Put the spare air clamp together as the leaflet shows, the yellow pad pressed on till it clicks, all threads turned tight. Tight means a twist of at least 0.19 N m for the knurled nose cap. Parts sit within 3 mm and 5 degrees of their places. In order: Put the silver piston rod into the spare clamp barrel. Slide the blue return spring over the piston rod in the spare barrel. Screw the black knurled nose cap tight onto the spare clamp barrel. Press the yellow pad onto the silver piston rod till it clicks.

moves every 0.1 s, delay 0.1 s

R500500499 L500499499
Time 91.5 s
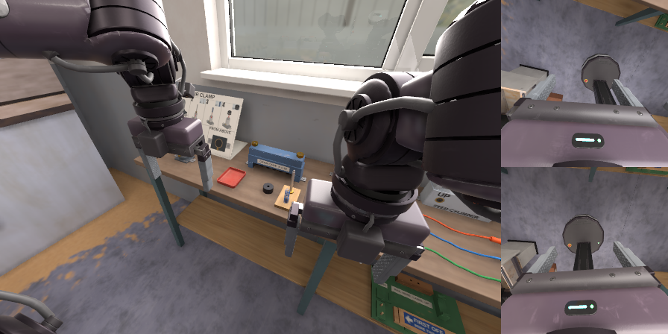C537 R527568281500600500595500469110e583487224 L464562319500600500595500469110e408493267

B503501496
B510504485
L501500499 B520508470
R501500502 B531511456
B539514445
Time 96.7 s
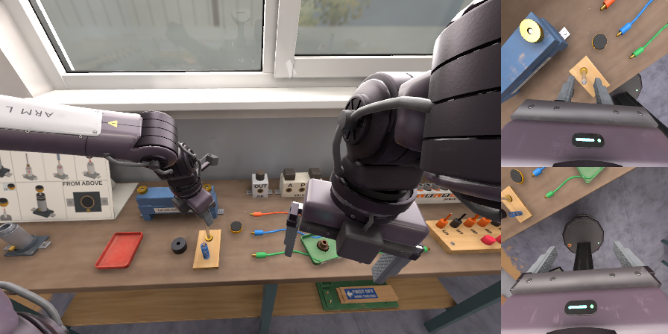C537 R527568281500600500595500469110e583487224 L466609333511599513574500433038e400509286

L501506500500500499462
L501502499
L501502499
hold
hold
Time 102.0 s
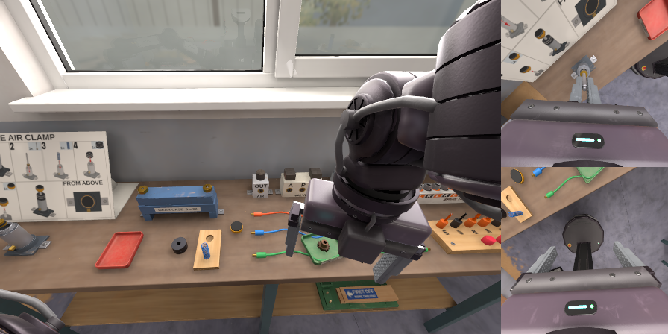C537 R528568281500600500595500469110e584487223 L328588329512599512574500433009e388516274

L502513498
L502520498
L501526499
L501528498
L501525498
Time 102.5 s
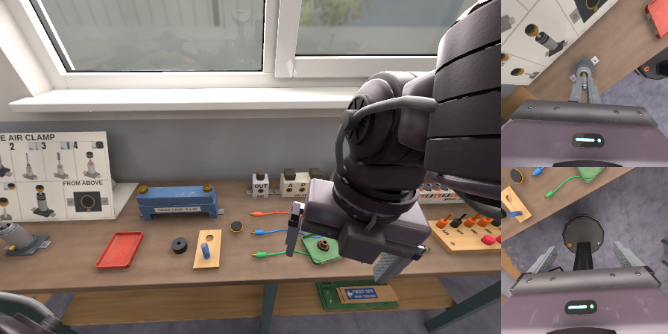C537 R528568281500600500595500469110e584487223 L328598330512599513574500433009e384521272

L501520498
L502513498500500500529
L502505499
hold
L501499498
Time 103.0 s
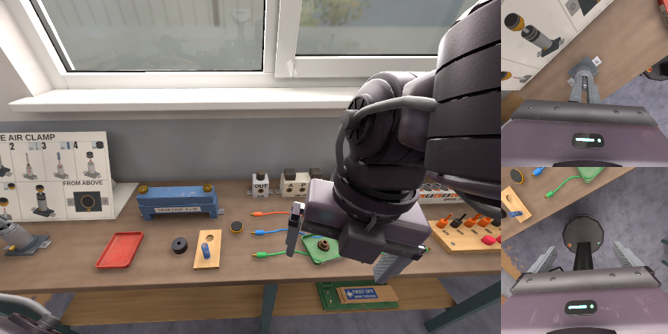C537 R528568281500600500595500469110e584487223 L329608329512599512574500433010e382525271

hold
hold
hold
hold
hold
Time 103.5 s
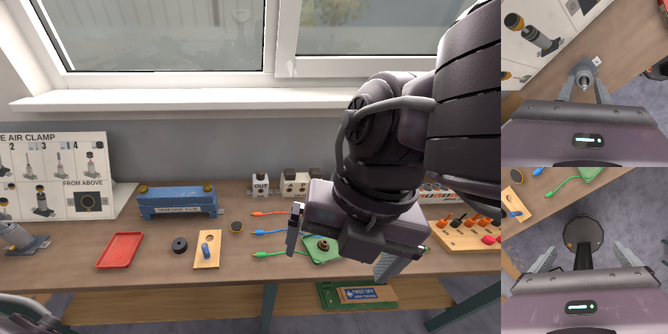C537 R528568281500600500595500469110e584487223 L328608329512599512574500433038e382525271

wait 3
L502489498
L502478498501500500504
L505466497
L511461497500500500500
L527470496
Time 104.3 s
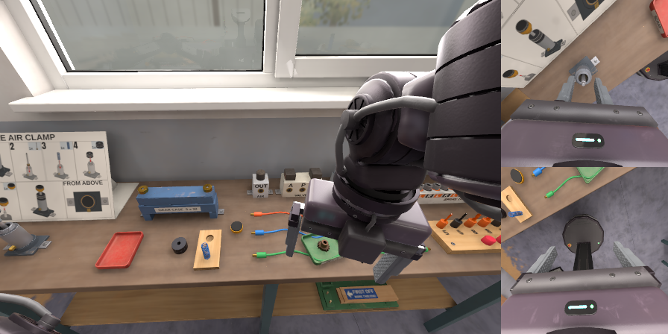C537 R528568281500600500595500469110e584487223 L329600329512598513574500433038e383521270

L544484494499500501500e503479469
L552493492498500501500e502484463
L554496491498500501500
L554498492
L553499493499500501500
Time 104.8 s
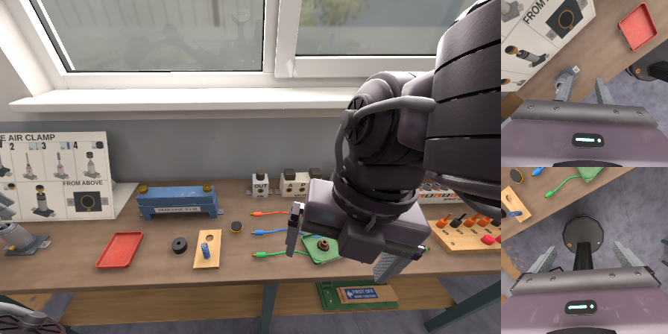C537 R528568282500600500595500469110e584487224 L351591327510599511574500433042e385511254

L553500494498500501500
L554500494498501501500
L554502494
L553502494499500501500
L554503495498500501500e498502502
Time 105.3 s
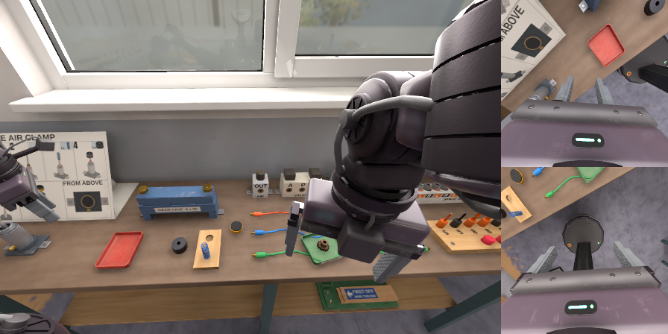C537 R528568282500600500595500469110e584487224 L380592323507599509574501432042e384512243

L553503496e502496506
L553504496499500500500e504493509
L554505496498500501500e501497515
L554505495e498503521
L553505496499500500500e498505525
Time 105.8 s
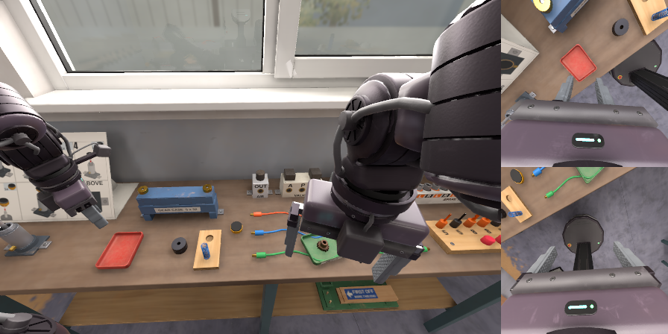C537 R528568282500600500595500469110e584487224 L409594321504600506574501432042e385511246

L553504496499500500500e501503530
L553505495499500501500e506500535
L553504496499500501500e512494537
L553505496498500500500e520488537
L553507496498500500500e525487539
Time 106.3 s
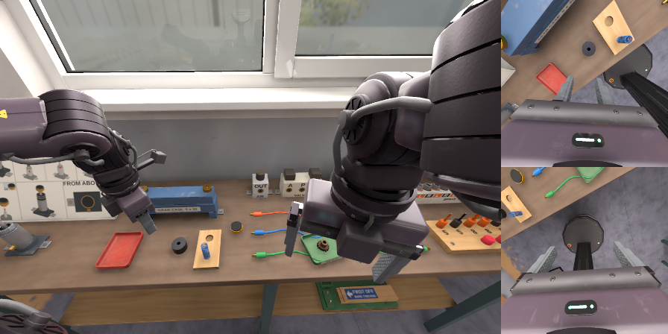C537 R527568282500600500595500469110e583487224 L438597319502600504574501432042e387510263

L552510496499500501500e530488539
L548515497499500500500e533490538
L542518497499500500500e528500539
L527518498e516510533
L513516499e507510521
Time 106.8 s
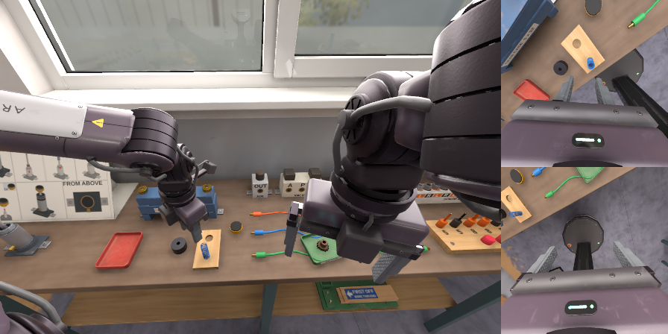C537 R527568282500600500595500469110e583487224 L464604318499600501574501433042e403505283

L504509499
hold
hold
hold
hold
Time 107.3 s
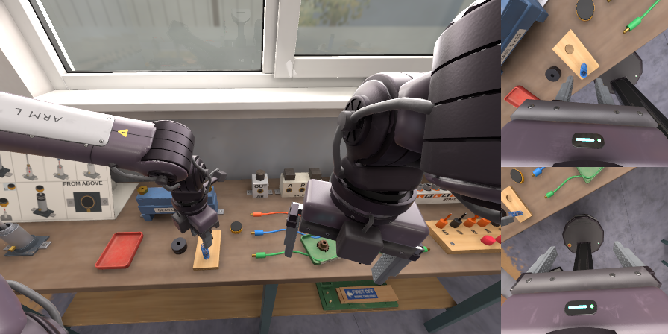C537 R527568281500600500595500469110e583487224 L467609317500600501574501433042e405508289

hold
L500500500
L499500500
hold
hold
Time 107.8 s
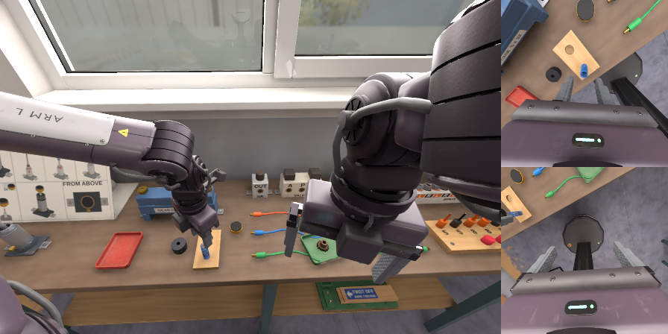C537 R527568281500600500595500469110e583487224 L467609318500600501574500433042e404508289

hold
L501506499
L501514500499500500500
L500518500
L500518499
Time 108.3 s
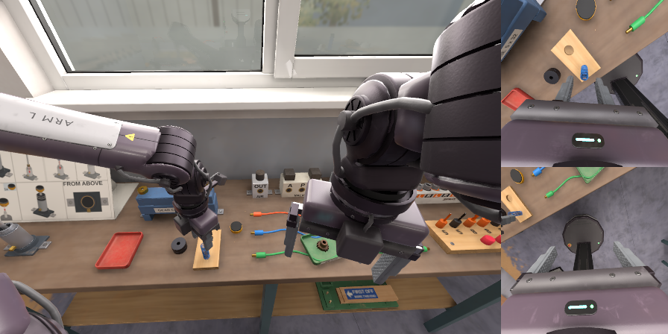C537 R527568281500600500595500469110e583487224 L467613318500600500574500433042e405508290

L500512498
L500506498500500500472
L500502499
L500502499
hold
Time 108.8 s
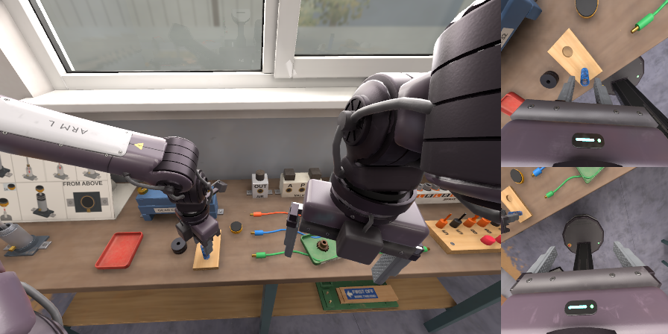C537 R527568281500600500595500469110e583487224 L467618318500600500574500433029e407510293

hold
hold
L501490499
L500479499500500500495
L495470499
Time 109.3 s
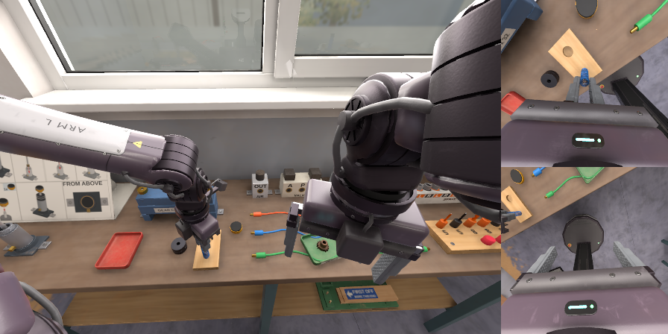C537 R527568281500600500595500469110e583487223 L467616318500600500574500433017e406510293

L487465499
L472469501
L458478502
L452483503e475505466
L450485503e485494461
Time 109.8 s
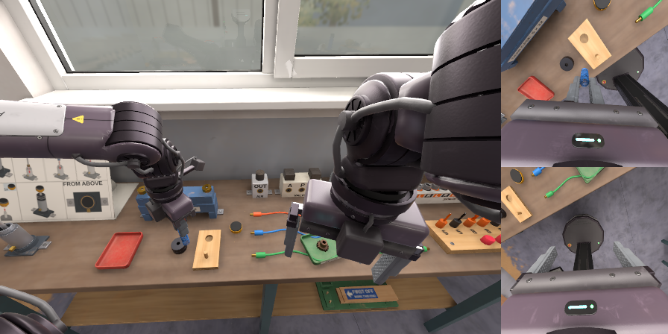C537 R527568281500600500595500469110e583487224 L453601319501600499574499432017e394511279

L450487502e492489460
L449488502e497489464
L448490503e497493469
L448491503e497496475
L447492503e499496480
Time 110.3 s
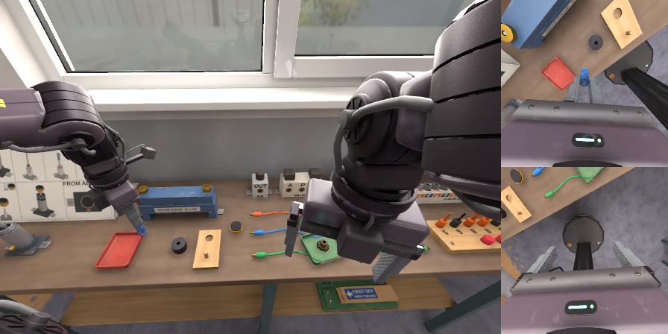C537 R527568282500600500595500469110e583487224 L425595321501600499574499432017e388508259

L447492503e502495484
L447492503e504494488
L448492503e505494493
L448491503e505494497
L448492503e505494502
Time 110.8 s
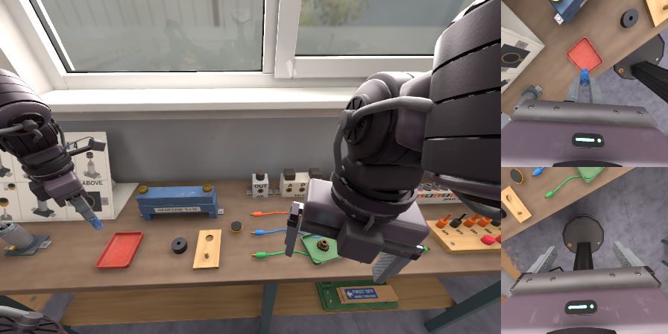C537 R528568282500600500595500469110e584487224 L397591324501600499574499432017e389506250

L448492503e505494506
L449492503e505496510
L450492502e504497514
L449491502e504498518
L449491503e504500523
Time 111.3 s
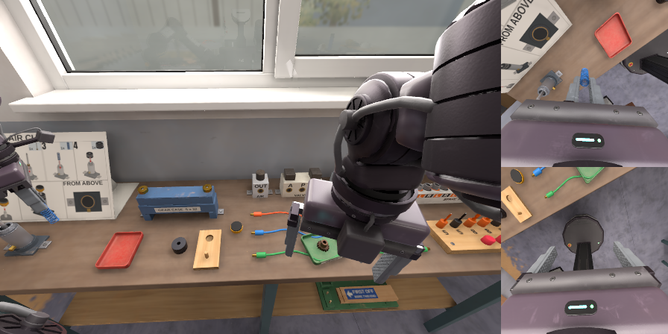C537 R528568282500600500595500469110e584487224 L368587326501600499574499433017e392503254

L449493503
L449494503
L450495503
L453496502
L459498501
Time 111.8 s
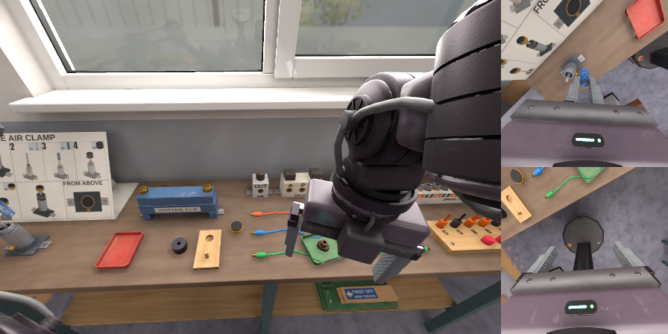C537 R528568282500600500595500469110e584487224 L340584328501600499574499432017e393506269

L469499500
L480499500
L491498499
L498498498
hold
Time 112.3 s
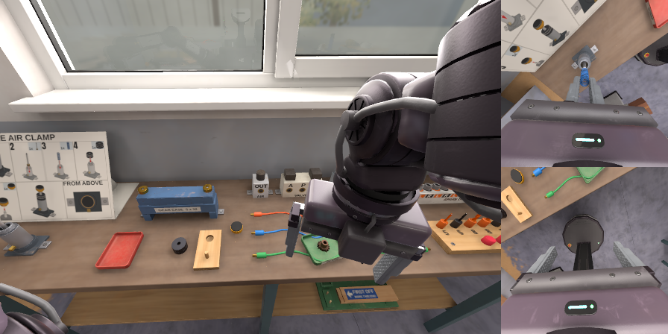C537 R528568281500600500595500469110e584487223 L328584329500600499574499433017e393513280

hold
hold
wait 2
L502499498
hold
hold
